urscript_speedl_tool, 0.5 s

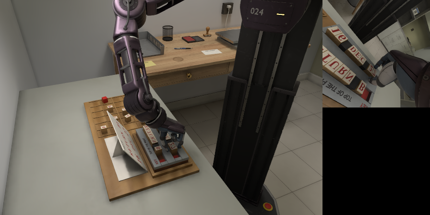R 41 527 563, 8 98 -20, 93 0 38, 16, tips 13 19 104, 13 59 106, 5 37 53, -8 36 47, -18 35 43. Base. Camera 591, 0 56 83, 100 0 0

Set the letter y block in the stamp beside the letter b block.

speedl(in_tool([0.056, -0.022, -0.052, 0.15, 0.07, 0.72]), a=5)
rq_move(206)
set_thumb([-0.002, -0.002, 0.002])
set_index([0.000, 0.000, 0.000])
set_middle([0.000, -0.001, 0.010])
set_ring([0.000, -0.001, 0.009])
set_little([0.000, -0.003, 0.007])
set_base([0.000, 0.000, 0.000])
